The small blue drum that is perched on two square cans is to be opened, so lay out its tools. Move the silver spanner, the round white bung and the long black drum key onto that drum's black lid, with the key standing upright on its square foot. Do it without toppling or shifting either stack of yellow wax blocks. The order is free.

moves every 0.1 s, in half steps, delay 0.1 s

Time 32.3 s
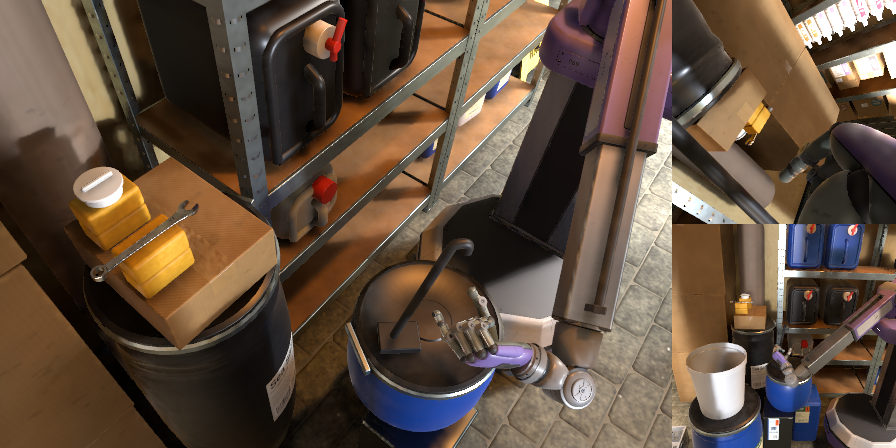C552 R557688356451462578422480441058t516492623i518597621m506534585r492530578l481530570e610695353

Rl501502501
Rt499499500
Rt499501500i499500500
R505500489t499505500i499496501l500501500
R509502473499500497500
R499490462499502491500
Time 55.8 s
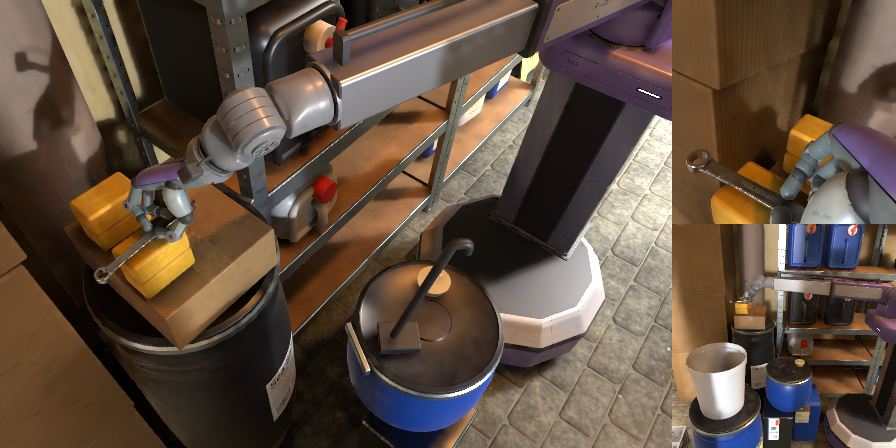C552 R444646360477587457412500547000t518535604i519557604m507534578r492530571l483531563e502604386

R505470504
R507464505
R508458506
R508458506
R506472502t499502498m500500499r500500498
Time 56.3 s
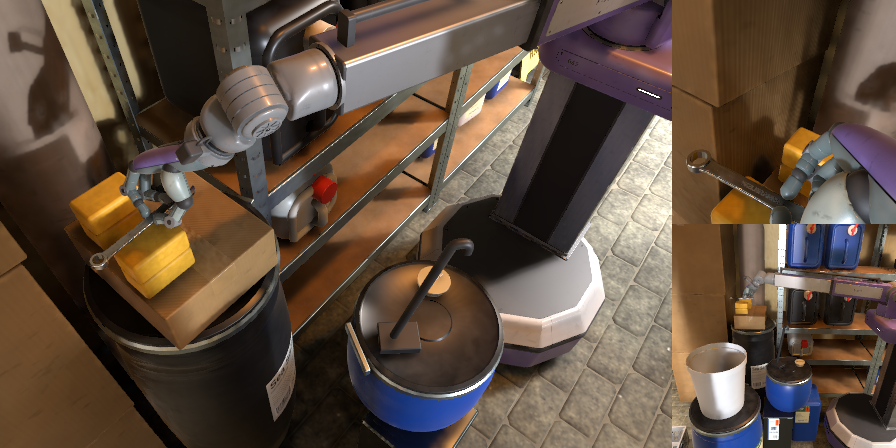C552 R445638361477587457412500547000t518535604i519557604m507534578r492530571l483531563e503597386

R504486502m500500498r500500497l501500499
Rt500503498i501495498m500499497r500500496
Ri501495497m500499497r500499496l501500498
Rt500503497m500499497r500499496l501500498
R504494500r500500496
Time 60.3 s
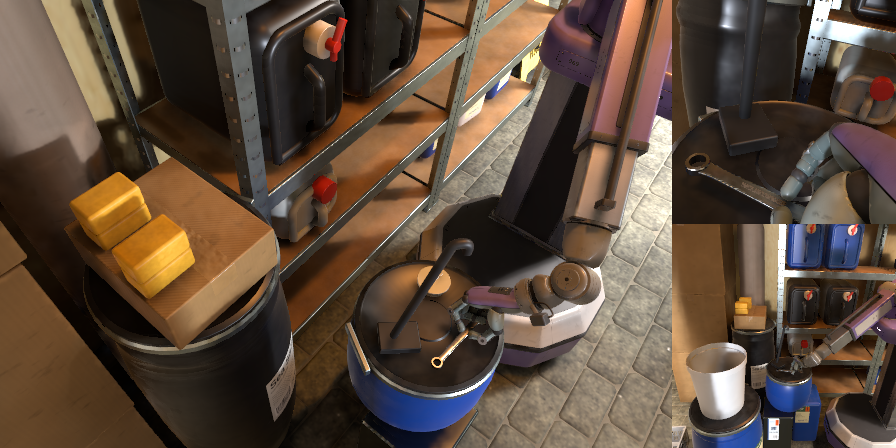C552 R571731365469588463423500564000t518535604i519558605m507533572r492529566l483531559e616674388

R502520505
R499514502t499501498i501495497m500500501r499500500l501500502
R499510502i501496497m500500503r499500501l501500503
Rm500501504r499500502l501500504
Rt500501499m500501504r500500502
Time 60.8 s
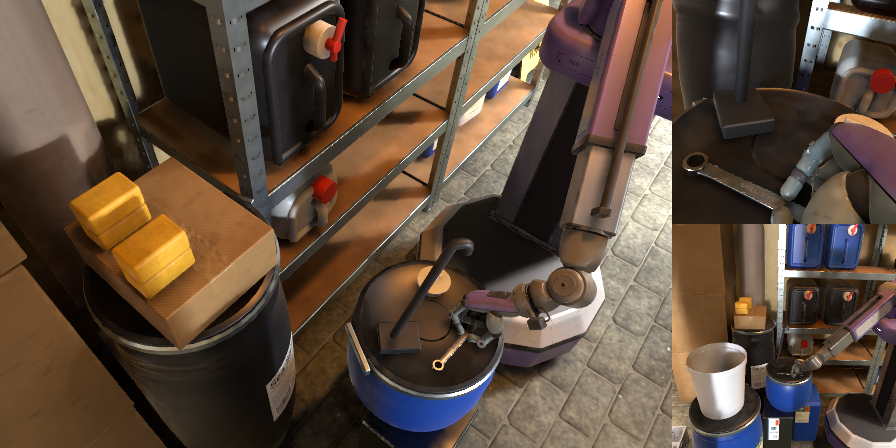C552 R572734366469588463423500564000t517535604i519557604m507533575r492530568l483531560e617678388

Rl501500503
hold
hold
hold
hold
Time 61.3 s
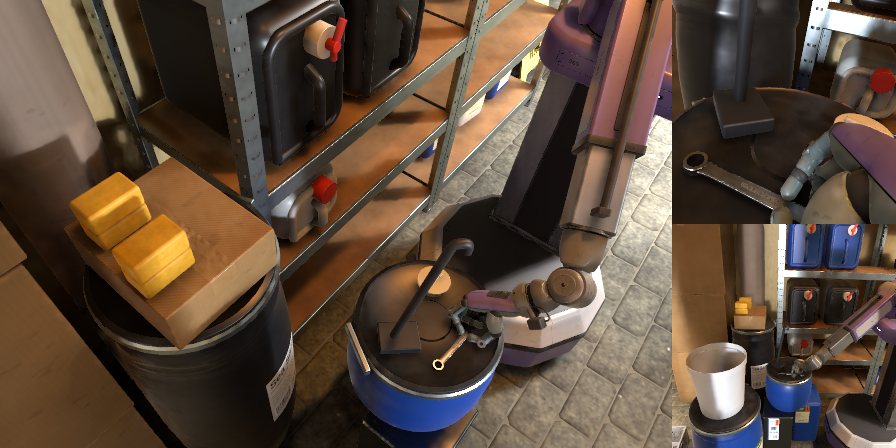C552 R572734366469588463423500564000t518535604i519557604m507534577r492530570l483530562e617678388

R497500501
hold
hold
hold
Ri500497499m500500501r499500500
Rt500500499i500499500r499500500l500500501
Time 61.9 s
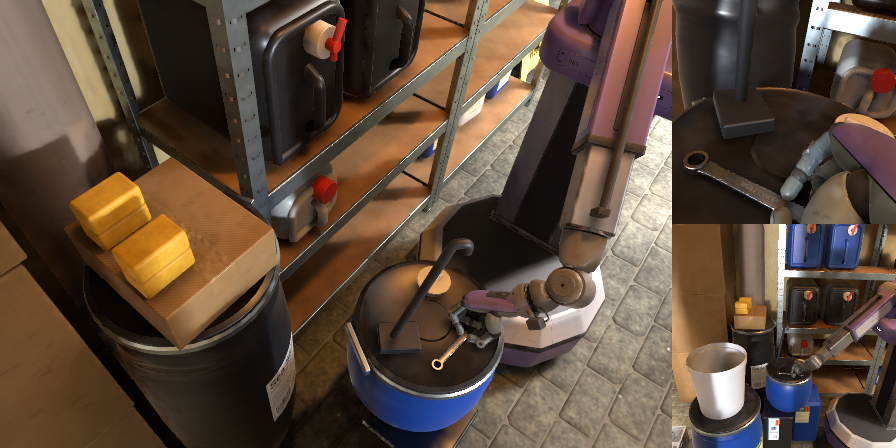C552 R571735366469588463423500564000t518535604i519557604m507534577r492530570l483530562e616678388

Rt500499500i500501500m500500499r500500499l500500499
Rm500500499r500500499l501500500
Rt500499500i500502500l501500500
Rt500498500m500500501r500500501
Rt500495500i499506501m500501503r500501503l500500502
Rt500492501i499509501m499502505r500500505
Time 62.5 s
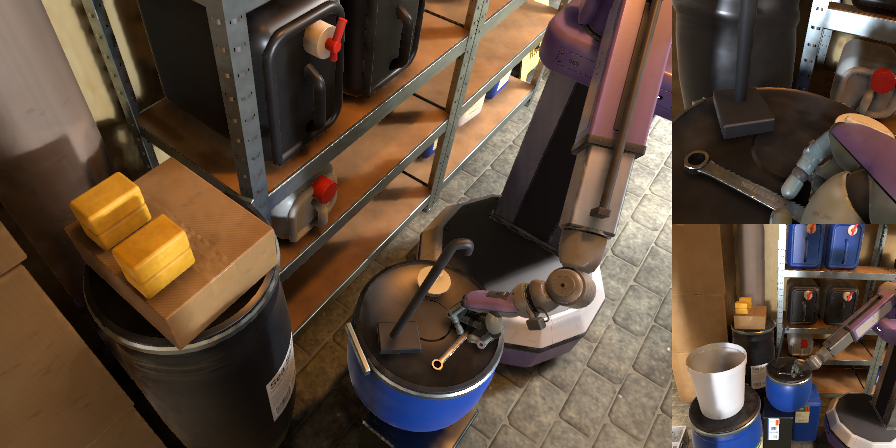C552 R571735366469588463423500564000t518533604i519559604m507534577r492530570l483530562e616678388

Rt499491501i498511501m499502505r500500505l500501502
Rt499490502i498511500r499501505l500502507
Rt499493501i499508500m500501503
Ri499505500m500501503
Rt499498500
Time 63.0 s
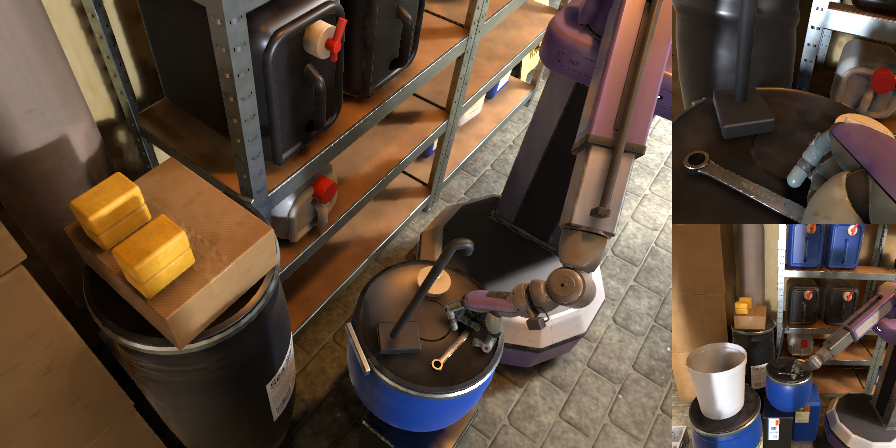C552 R571734366469588463423500564019t517521606i517574605m506536583r491531578l482532569e616678388

Rm500500502
R500498500t499499500m500500502
R500490500
R499480502t499499500
R499464502t500501499
R499450502
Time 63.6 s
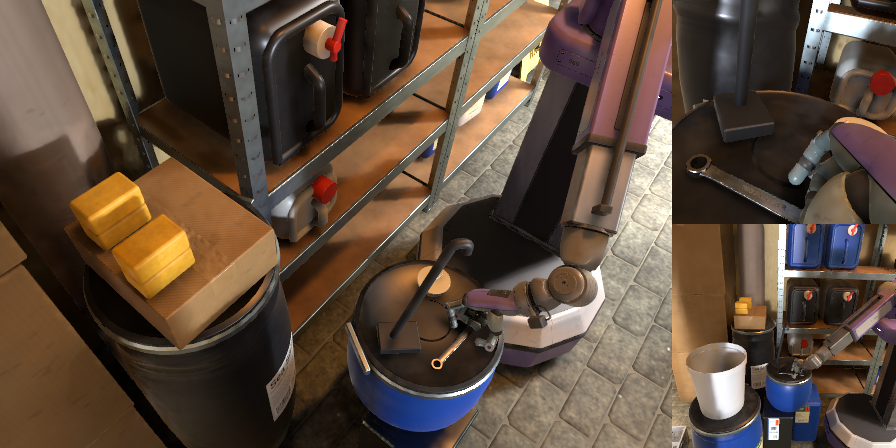C552 R571731366469588464423500564021t516519606i517575605m506536587r491531578l482532570e617675388

R504434502
R512424503
R524412506
R535410509
R541418511
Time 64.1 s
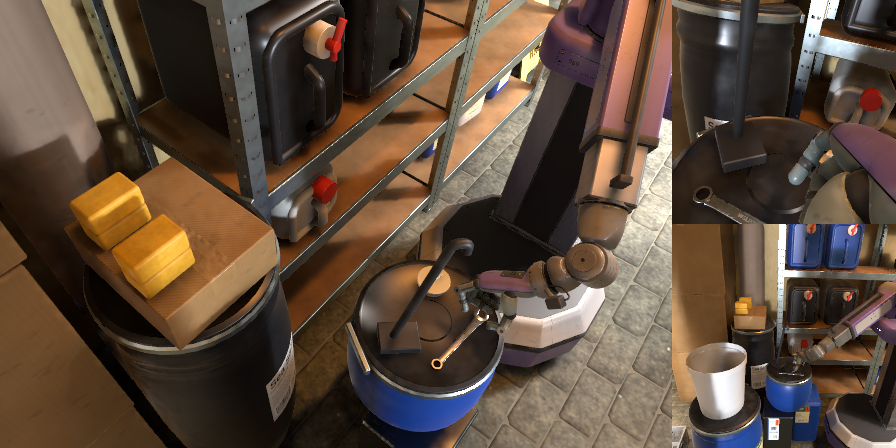C552 R575713366469588464423500564020t516521605i517575605m506536587r491531578l482532570e620659390

R542432509
R536446507
R530458506
R517474505
hold
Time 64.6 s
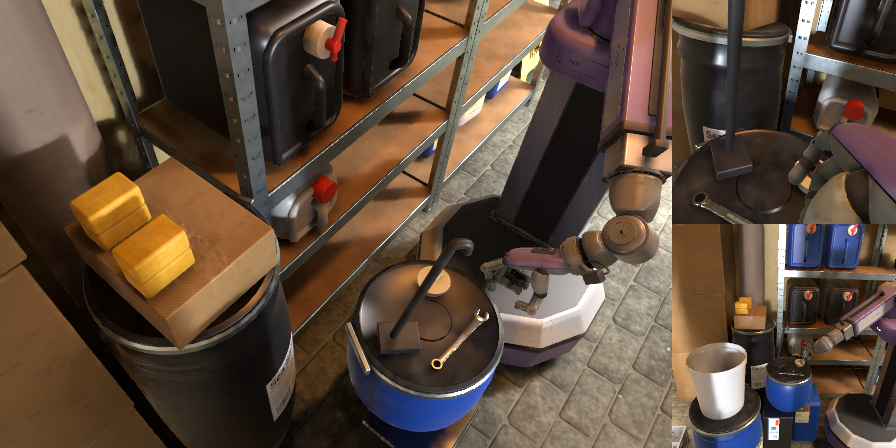C552 R584701368469588464423500564020t516521605i517575605m506536587r491531578l482532570e627648393

hold
hold
hold
hold
hold
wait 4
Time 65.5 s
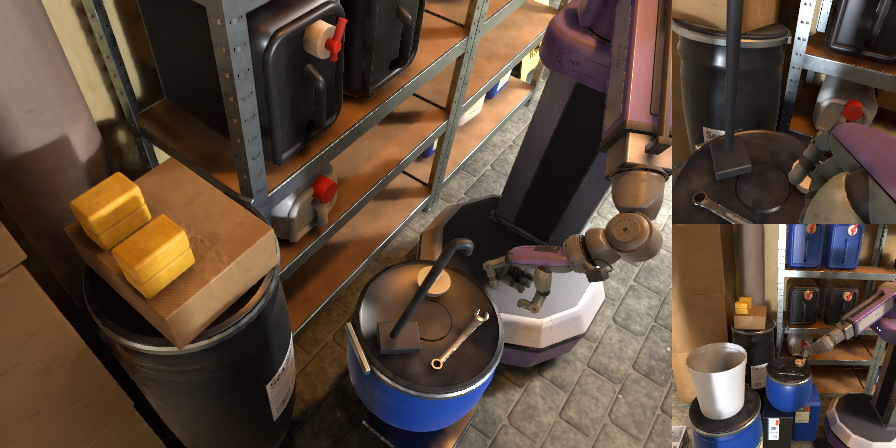C552 R584701368469588463423500564020t516521605i517575605m506536587r491531578l482532570e627648393

hold
hold
hold
hold
hold
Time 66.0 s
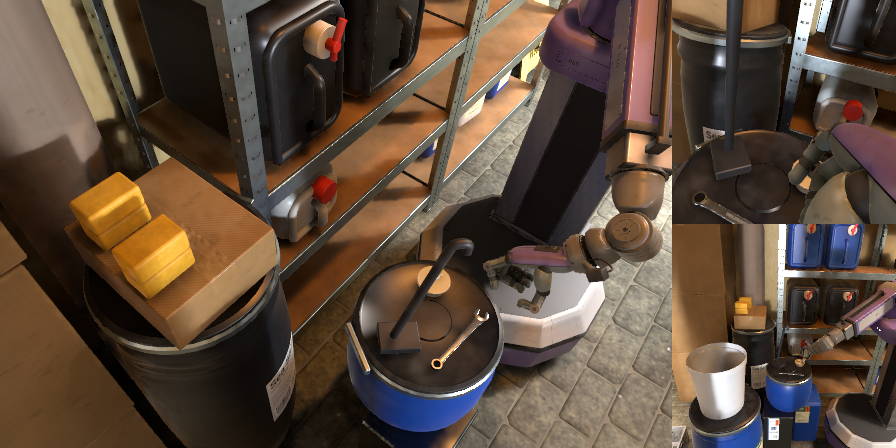C552 R584701368469588463423500564020t516521605i517575605m506536587r491531578l482532570e627648393

done
